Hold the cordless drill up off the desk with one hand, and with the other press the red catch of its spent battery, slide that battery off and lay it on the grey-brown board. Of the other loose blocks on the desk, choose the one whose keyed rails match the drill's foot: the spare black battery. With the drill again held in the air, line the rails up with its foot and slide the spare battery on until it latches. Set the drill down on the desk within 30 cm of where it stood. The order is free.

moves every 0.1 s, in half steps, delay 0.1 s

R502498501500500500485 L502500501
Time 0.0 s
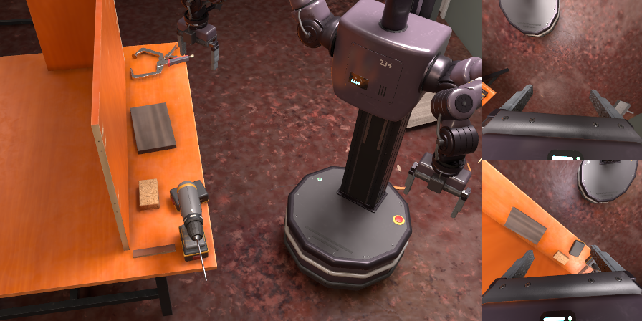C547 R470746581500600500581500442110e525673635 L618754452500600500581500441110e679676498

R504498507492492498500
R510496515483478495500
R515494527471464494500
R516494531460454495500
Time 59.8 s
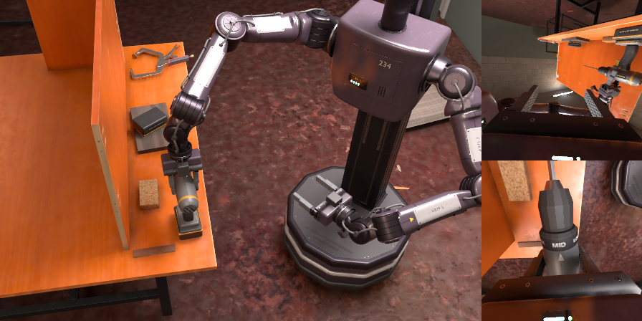C547 R462807504505598483597499523058e493718581 L551802505433503574426501433090e668778483

hold
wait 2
R506500502500500500537
hold
hold
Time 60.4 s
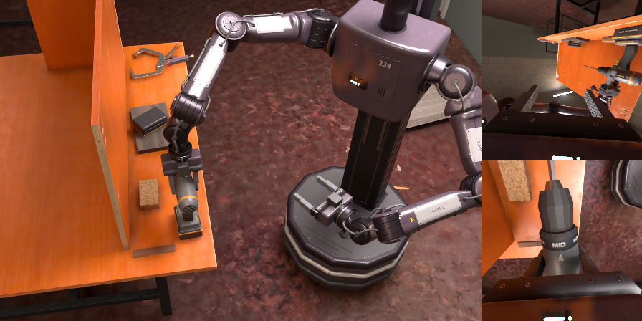C547 R462807504505598483597499523058e493718581 L551802505433503574426501433090e668777483

hold
hold
hold
R501490502
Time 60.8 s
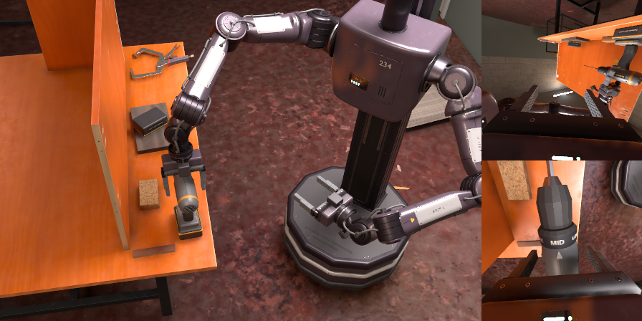C547 R462807503505598483597499523095e493718581 L552802505433503574426501433090e668777483

R501472502
R503452503
R507438506
R511430511
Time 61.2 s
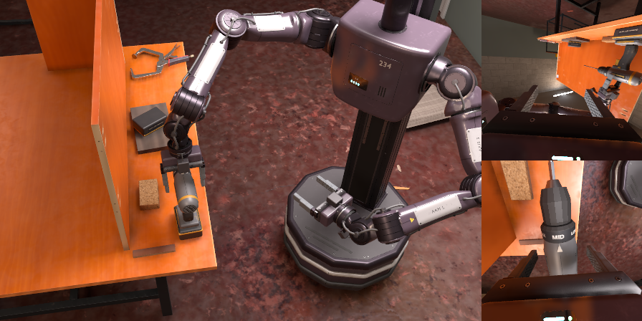C547 R462800504505598483597499523095e494714582 L551802505433503575425501433090e668777483

R521430520
R529434529
R532444534
R531456531
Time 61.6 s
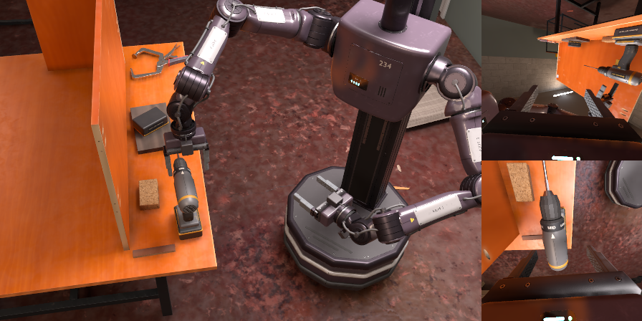C547 R467785508504598482597500523095e493708591 L552802505433503574426501433090e668777483

R523470523e502482521
R515484514
hold
R504498501
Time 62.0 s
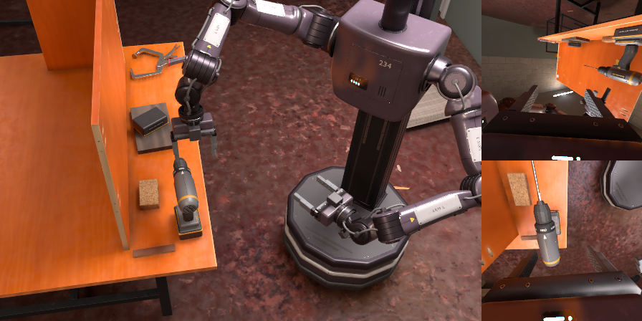C547 R471779513505598483597500523095e493705595 L552802505433503574426501433090e668777483

R502498501
hold
hold
hold
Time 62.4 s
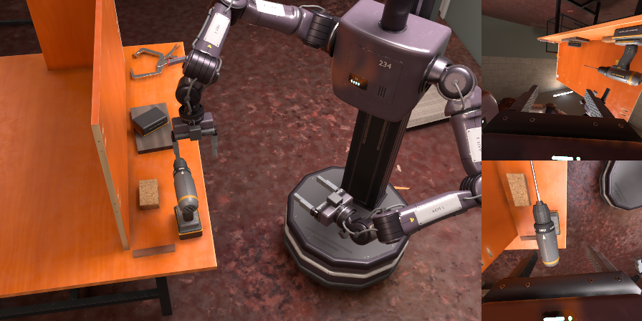C547 R471779513505598483597499523095e493705595 L552802505433503574426501433090e668777483

hold
hold
hold
hold
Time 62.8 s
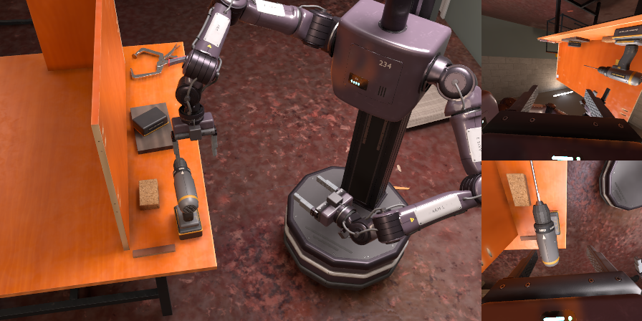C547 R471779513505598483597499523095e493705595 L552802505433503574426501433090e668777483

hold
hold
hold
hold
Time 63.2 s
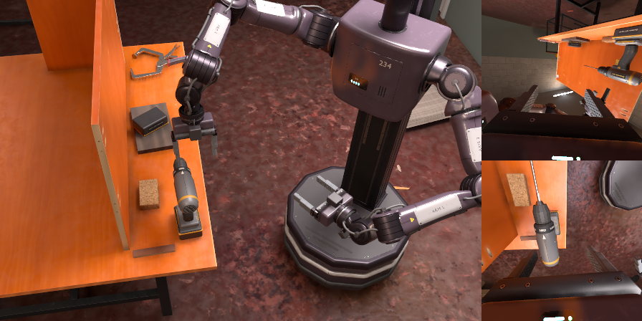C547 R471779513505598483597499523095e493705595 L552802505433503574426501433090e668777483

done
